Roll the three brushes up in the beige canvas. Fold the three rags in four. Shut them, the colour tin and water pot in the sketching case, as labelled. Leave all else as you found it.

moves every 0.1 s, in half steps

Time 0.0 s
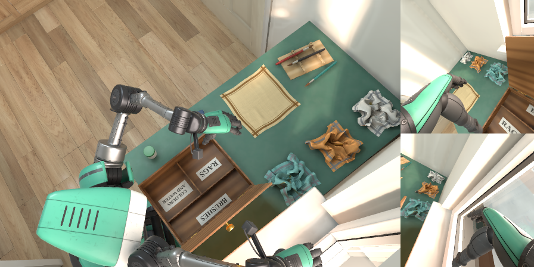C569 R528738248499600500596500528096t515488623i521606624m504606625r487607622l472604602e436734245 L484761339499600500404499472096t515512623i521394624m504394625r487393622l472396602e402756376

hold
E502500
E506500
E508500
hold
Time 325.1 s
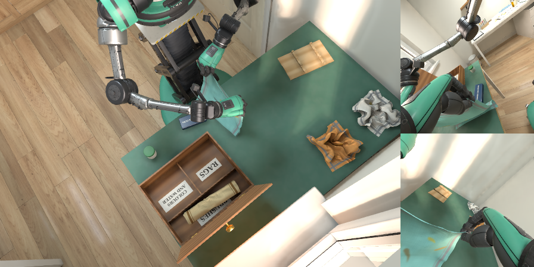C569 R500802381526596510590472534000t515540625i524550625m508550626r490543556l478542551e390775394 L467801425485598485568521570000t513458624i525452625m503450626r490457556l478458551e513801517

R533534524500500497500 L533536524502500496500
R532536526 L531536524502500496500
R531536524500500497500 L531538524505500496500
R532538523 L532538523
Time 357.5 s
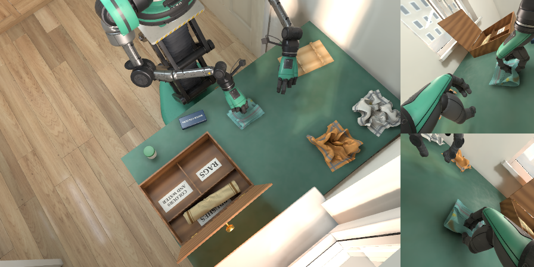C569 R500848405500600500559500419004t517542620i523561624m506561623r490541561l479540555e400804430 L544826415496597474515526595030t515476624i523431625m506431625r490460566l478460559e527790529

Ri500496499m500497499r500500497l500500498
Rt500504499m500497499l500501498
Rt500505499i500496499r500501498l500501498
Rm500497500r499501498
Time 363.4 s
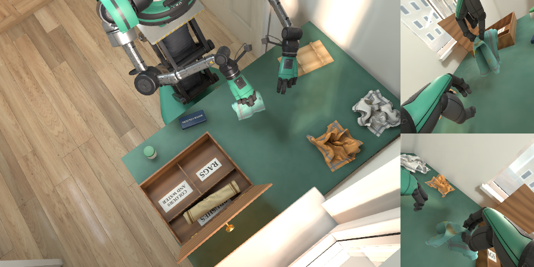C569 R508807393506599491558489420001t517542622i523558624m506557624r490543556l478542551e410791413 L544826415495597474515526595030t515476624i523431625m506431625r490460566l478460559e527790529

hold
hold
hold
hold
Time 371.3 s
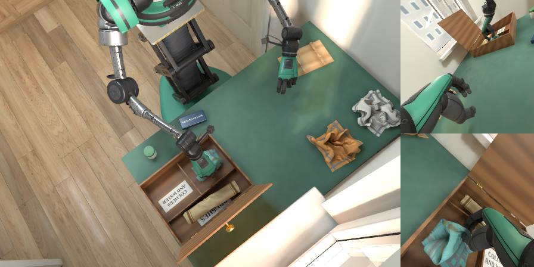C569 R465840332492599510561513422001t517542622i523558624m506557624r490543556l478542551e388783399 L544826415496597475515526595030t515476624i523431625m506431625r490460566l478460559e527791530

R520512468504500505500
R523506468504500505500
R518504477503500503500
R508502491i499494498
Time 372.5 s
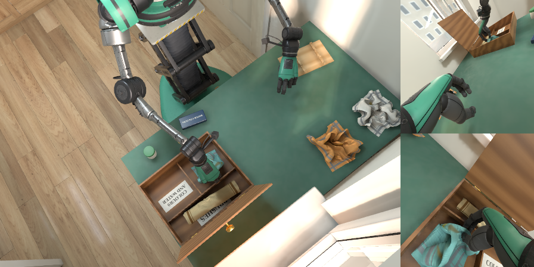C569 R468837328491599511561514422001t517542622i523558624m507557624r490543556l478542551e396779397 L544826415495597475515526595030t515476624i523431625m506431625r490460566l478460559e527791530

R481456524493500495500m499495498
R484456524495500497500
R485458523496500495500e453498500
R485458523496500495500
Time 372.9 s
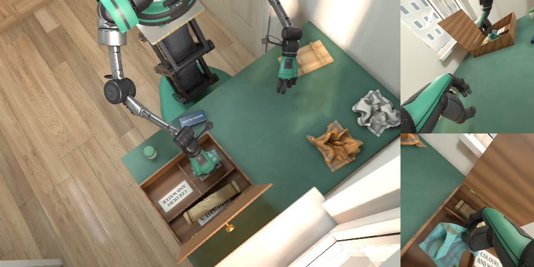C569 R465829333495600507561509421001t517542622i523558624m506557624r490543556l478542551e385781398 L544826415495597474515526595030t515476624i523431625m506431625r490460566l478460559e527790530

R482458523496500495500
R481460527495500497500
R479462528495500497500
R479466531496500495500
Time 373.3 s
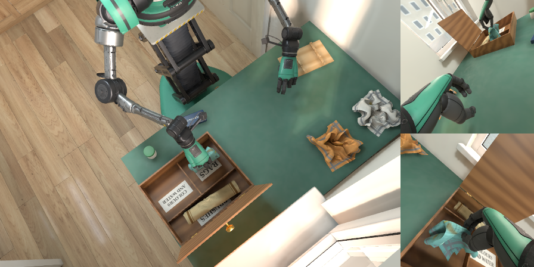C569 R461820338498600502561503421001t517542622i523558624m506557624r490543556l478542551e376781399 L544826415495597474515526595030t515476624i523431625m506431625r490460566l478460559e527790529

R477470532497500497500
R474474535497500497500
R471480537497500497500
R471488540
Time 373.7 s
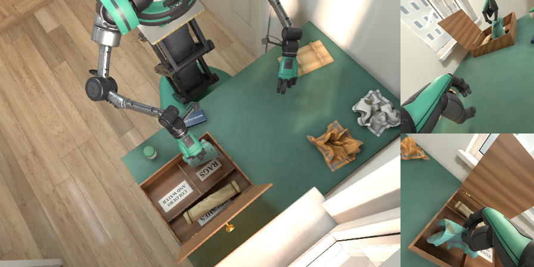C569 R456816345500600500561500421001t517542622i523558624m506557624r490543556l478542551e366780401 L544826415495597474515526595030t515476624i523431625m506431625r490460566l478460559e527790529

R471492540499500498500
R471498540
R473500536
R484500524
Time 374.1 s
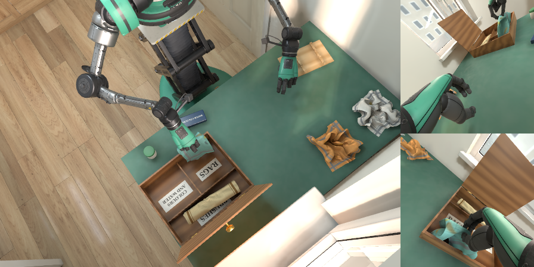C569 R451815352501600499561499421001t517542622i523558624m506557624r490543556l478542551e357779404 L544826415495597474515526595030t515476624i523431625m506431625r490460566l478460559e527790529

hold
hold
hold
R498480501
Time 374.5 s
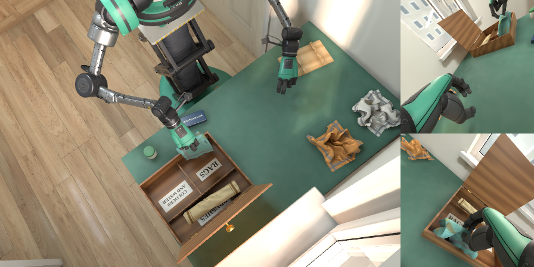C569 R450815353500600500561500421001t517542622i523558624m506557624r490543556l478542551e356778405 L544826415495597475515526595030t515476624i523431625m506431625r490460566l478460559e527790529

R495460504497500500500
R492450506495500497500
R490456513
R485460520497500497500
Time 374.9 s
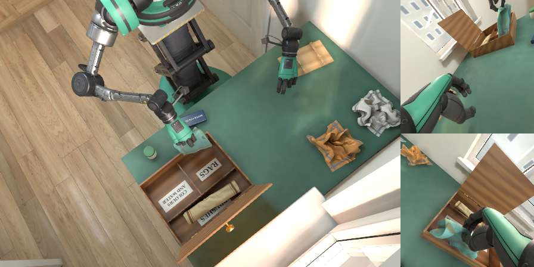C569 R449807355502600497561497421001t517542622i523558624m506557624r490543556l478542551e354776404 L544826415496597474515526595030t515476624i523431625m506431625r490460566l478460559e527790529

R482466525497500497500e466472503
R476474533496500495500e458468509
R471484537
R469498541496500498500
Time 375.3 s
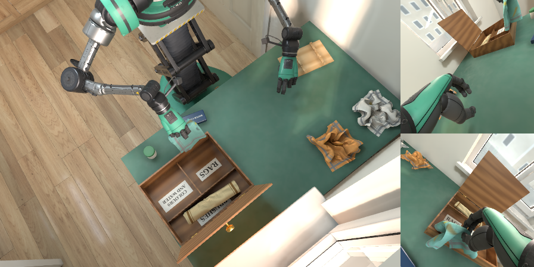C569 R443801362505600495561493421001t517542622i523558624m506557624r490543556l478542551e346770406 L544826415495597474515526595030t515476624i523431625m506431625r490460566l478460559e527790529

R471510540
R477524532499498498500
R487534522
R497542505
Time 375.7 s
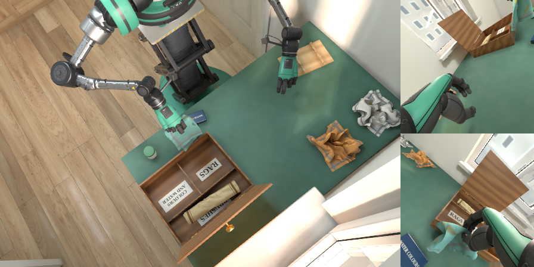C569 R440805367505600493561491422001t517542622i523558624m506557624r490543556l478542551e339764410 L544826415495597474515526595030t515476624i523431625m506431625r490460566l478460559e527790530

R506542492503500503500
R515538477
R523528468504500502500
R526516463504500502500
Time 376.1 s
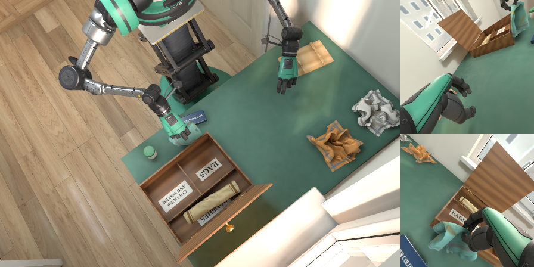C569 R443814363504600496562494421001t517542622i523558624m506557624r490543556l478542551e343771410 L544826415496597474515526595030t515476624i523431625m506431625r490460566l478460559e527790529

R526508460503500503500
R528504458503500503500
R529504460503500503500
R530506461504500502500
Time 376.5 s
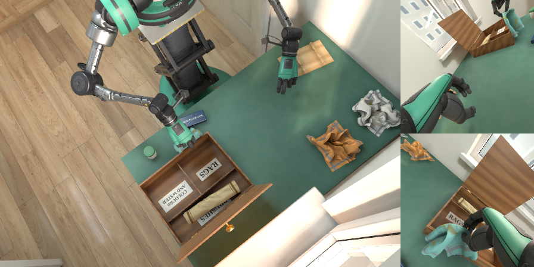C569 R449815355501600498562498422001t517542622i523558624m506557624r490543556l478542551e353777406 L544826415496597475515526595030t515476624i523431625m506431625r490460566l478460559e527790529

R527512464503500503500
R524520467
R521526469501502502500
R519532473
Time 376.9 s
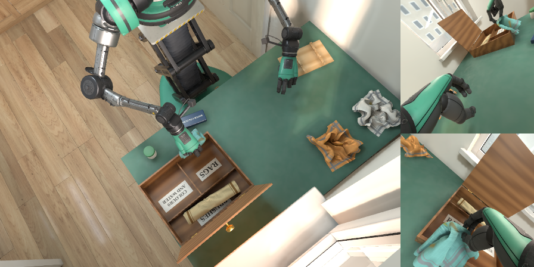C569 R453820348500600501561501421001t517542622i523558624m506557624r490543556l478542551e361780404 L544826415496597475515526595030t515476624i523431625m506431625r490460566l478460559e527790530

R516536479
R514542483
R511540485
R505526491
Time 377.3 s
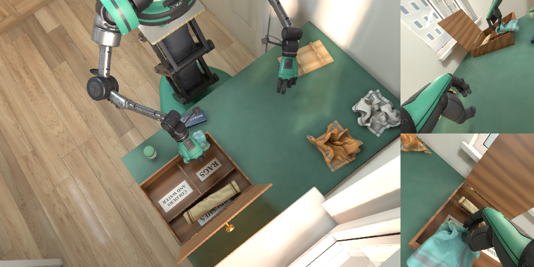C569 R456828344500600501561501421001t517542622i523558624m506557624r490543556l478542551e366783404 L544826415496597475515526595030t515476624i523431625m506431625r490460566l478460559e527790530

hold
hold
hold
hold
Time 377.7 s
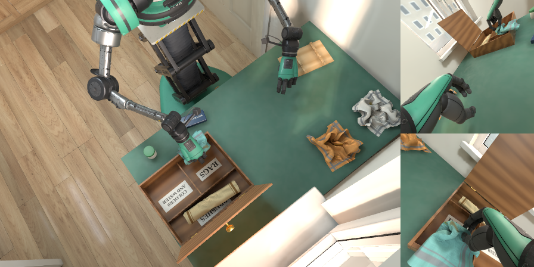C569 R456828344500600500561500421001t517542622i523558624m506557624r490543556l478542551e367783404 L544826415496597474515526595030t515476624i523431625m506431625r490460566l478460559e527790529

hold
R502510496
R505522493
R508528491
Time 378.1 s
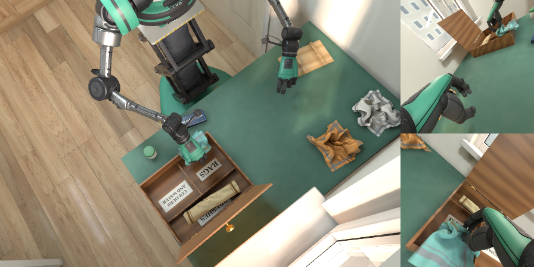C569 R457831343500600500561500421001t517542622i523558624m506557624r490543556l478542551e367784404 L544826415496597474515526595030t515476624i523431625m506431625r490460566l478460559e527790529

R508528491
R508526491
R508526491
R510524487
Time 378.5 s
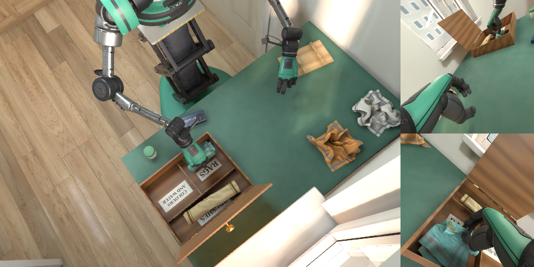C569 R458837341500600500561500421001t517542622i523558624m506557624r490543556l478542551e371786405 L544826415496597474515526595030t515476624i523431625m506431625r490460566l478460559e527790529

R510524487
R511522485
R513522484
R512518480
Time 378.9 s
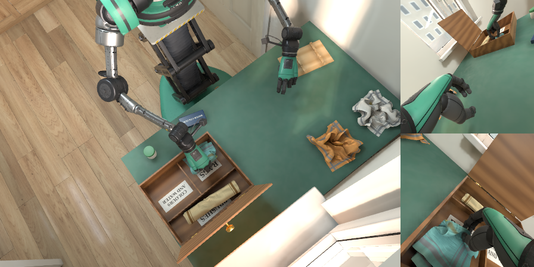C569 R461842338500600500561500421001t517542622i523558624m506557624r490543556l478542551e375787404 L544826415496597474515526595030t515476624i523431625m506431625r490460566l478460559e527790530

R513516478
R515512477
R518510477
R516508476501500502500
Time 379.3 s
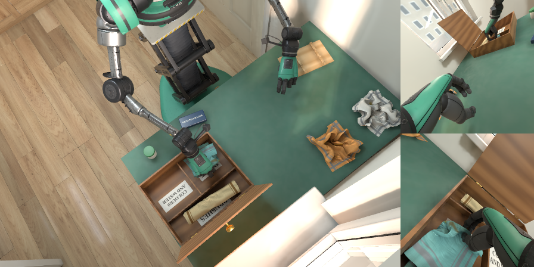C569 R463844334500600500561500421001t517542622i523558624m506557624r490543556l478542551e381787403 L544826415496597475515526595030t515476624i523431625m506431625r490460566l478460559e527790530

R518506477
R518504477503500503500
R516504479
R511500485501500502500
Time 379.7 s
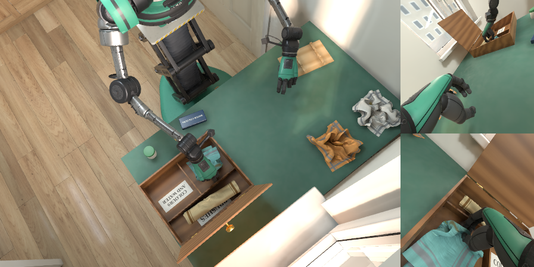C569 R467845329498600502561503421001t517542622i523558624m506557624r490543556l478542551e389785401 L544826415496597475515526595030t515476624i523431625m506431625r490460566l478460559e527790530

hold
hold
hold
Rt500508497i499495499m500496498r500500501l500500501
Rt499499500i499500500m500502500r500499502l500500503
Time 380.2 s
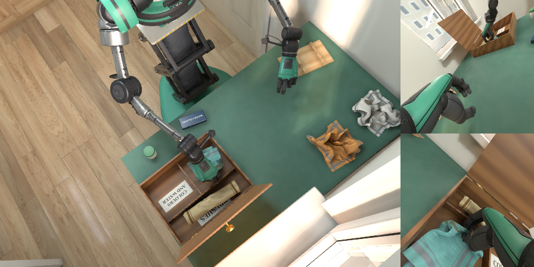C569 R467845328498600503561503421001t517542622i523558624m506557624r490543556l478542551e390784401 L544826415496597474515526595030t515476624i523431625m506431625r490460566l478460559e527790530

Rt498489502i500506501m500508501r500499505l501498506
Rt498486502i501508501m500509501r500498505l501497507
Rt499486502m500508501r500499504l500499503
Rt500493501l500500502
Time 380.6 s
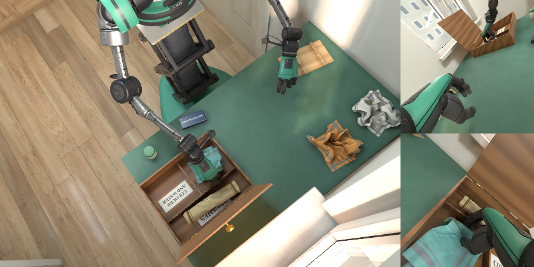C569 R467845328498600503561503421017t515532624i524564625m506563625r490541561l479539557e390784401 L544826415496597474515526595030t515476624i523431625m506431625r490460566l478460559e527790529

Ri500501500r500500502l500500502
Rm501503501r500500502
Rm501503501r500500502
Rm501504501r500500502l501500501
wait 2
R503498497499498498500m500504502r500499501
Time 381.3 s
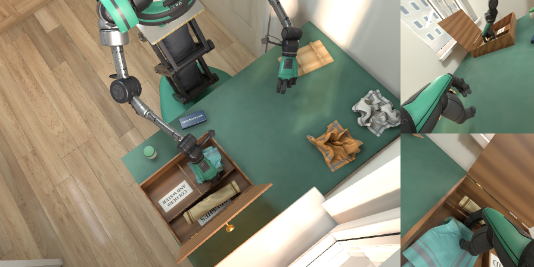C569 R467845328498600502561503421024t515527625i524566626m507565625r490541565l479539560e390784401 L543826415496597474515526595030t515476624i523431625m506431625r490460566l478460559e527790529

R506492492496498495500m500505502
R508486488493500495500t500499500i500501500m500506502
R511480485492500494500m500508501
R510476487492500494500i500502500
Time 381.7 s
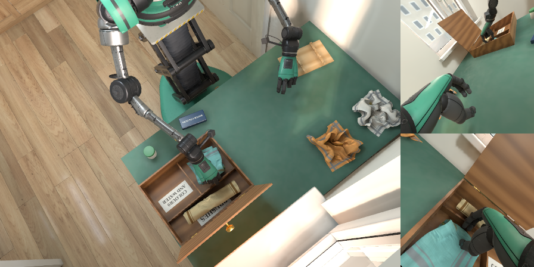C569 R468843327500600499561499421025t515527625i524567626m506568626r490540566l479539560e390784401 L544826415496597474515526595030t515476624i523431625m506431625r490460566l478460559e527790530

R508466491492500494500t500499500m500504500
R503458497493500495500m500500499
R501452504493500495500m500497499
R497452513493500495500t500499500
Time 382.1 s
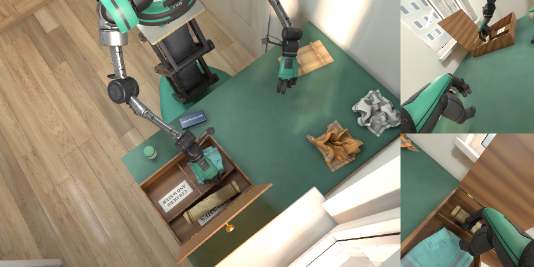C569 R470835325505600493561491422029t515526625i524568626m506570625r490540566l479539560e387784400 L544826415495597474515526595030t515476624i523431625m506431625r490460566l478460559e527790529

R498452520493500495500e467496499
R496454524495500494500
R498458528495500494500
R500462534495500497500i500501500m500501500
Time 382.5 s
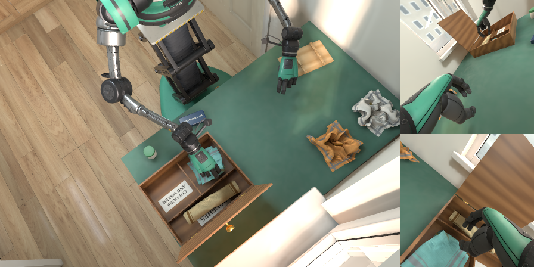C569 R470826330509599489561485422028t515525625i524568626m506569625r490540566l479539560e380784401 L544826415495597474515526595030t515476624i523431625m506431625r490460566l478460559e527790529

R500462537495500497500
R499466540493500495500
R498470541495500494500
R500476534496500495500
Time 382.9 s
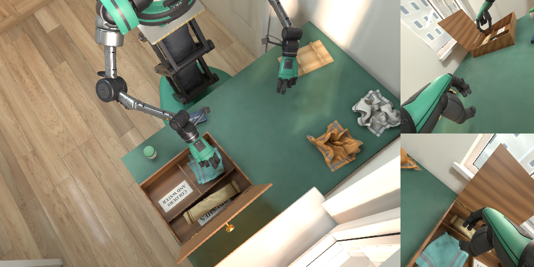C569 R470819336512598484560480423029t515525625i524569626m506569625r490540566l479539560e374785403 L544826415495597474515526595030t515476624i523431625m506431625r490460566l478460559e527790529

R499488517
hold
hold
hold
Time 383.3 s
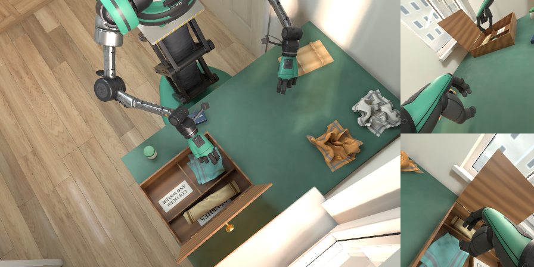C569 R470817340513598483560479423029t515525625i524569626m506570625r490540566l479539560e373785404 L544826415495597474515526595030t515476624i523431625m506431625r490460566l478460559e527790529

R514492520500490500500t500499500 L504500492500502500500
R528486539500480500500 L509502482502506499500
R537484550499476498500 L510504478502506499500
R537488547499476498500 L510504478502506499500i500499500m500499500
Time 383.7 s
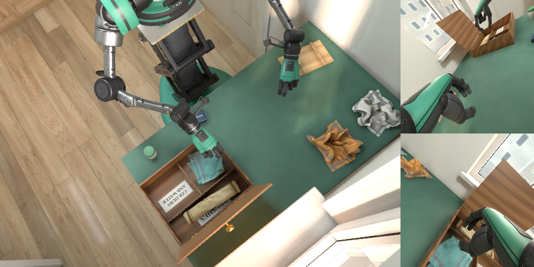C569 R474815346515598484568478430030t515524625i524569626m506570625r490540566l479539560e373785403 L545826412495597475518525595030t515476624i523431625m506431625r490460566l478460559e528790525

R538492549499476498500 L510504478500506500500
R540494548499478498500t500499500i500501500m500501500 L512502477500508500500t500501500
R541496546500478497500 L510504478503508500500
R541498546500476497500 L510502478503506500500
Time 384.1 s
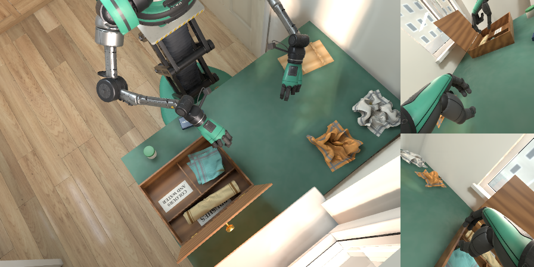C569 R483814356519597486578477442031t515523625i524570626m506570625r490540566l479539560e375786403 L547827407494597477523524594031t515476624i523430625m506430625r490460566l478460559e529790519

R542500543499476498500 L510502478502506499500
R542502543500476500500 L510502478502508499500
R542504543500476500500 L509504477500508500500
R544506544499476498500 L510504478500506500500
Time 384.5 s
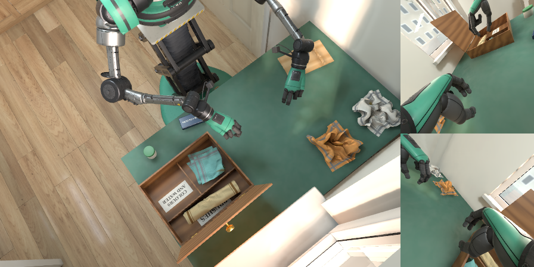C569 R492814365521597490587476456032t515523625i524570626m506570625r490540566l479539560e380786403 L549828403493597478528523593032t515477624i523430625m506430625r490460566l478460559e529788512

R543508542499478498500 L510504478502506499500
R545508541500478497500i500501500m500501500 L512502477502506499500t500501500i500499500m500499500
R545508541500476497500 L509502477502506499500
R545512541499476498500 L510504478502506499500
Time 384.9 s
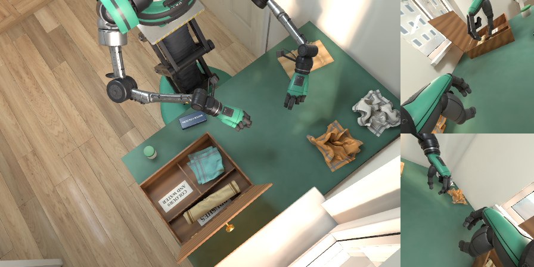C569 R500816372524597492592475469032t515523625i524571626m506571625r490540566l479539560e386787403 L551829398493597479532522592032t515477624i523429625m506429625r490460566l478460559e529786504

R545510538499478498500 L510504478502508499500
R544512536499478498500 L509502479501508502500
R528508524 L505500488
hold
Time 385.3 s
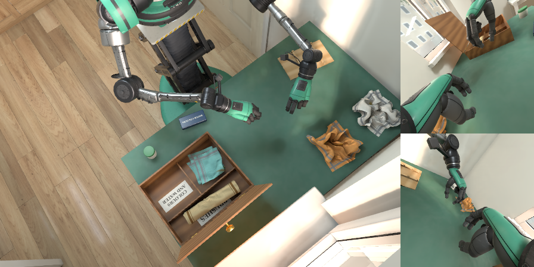C569 R509818380526597495595474485033t515523625i524571626m506571625r490540566l479539560e392786403 L553829394491598481537521591033t515477624i523429625m506429625r490460566l478460559e529783497

L500498500
hold
hold
hold
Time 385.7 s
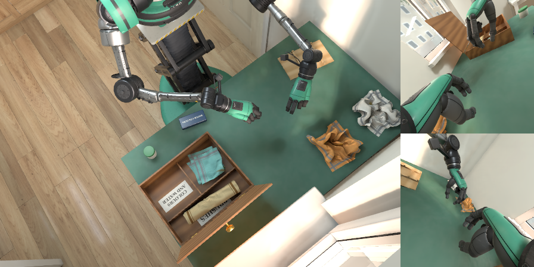C569 R509818381526596495595474485033t515523625i524571626m506571625r490540566l479539560e392787403 L553829394491598480536521591033t515477624i523429625m506429625r490460566l478460559e529783497

B502500500
B508500500
B517501500
B526502500
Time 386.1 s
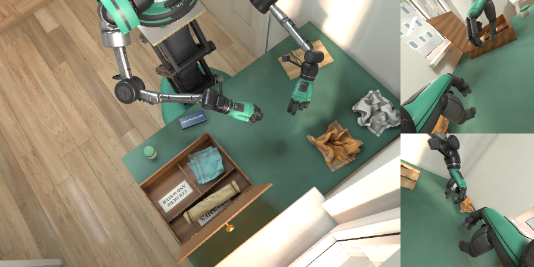C569 R511818378526596495595473485033t515523625i524571626m506571625r490540566l479539560e394787401 L555829391492598480536522591033t515477624i523429625m506429625r490460566l478460559e531783495

B532502500
B534502500
B533502500
R498496501500498500500 B528502500
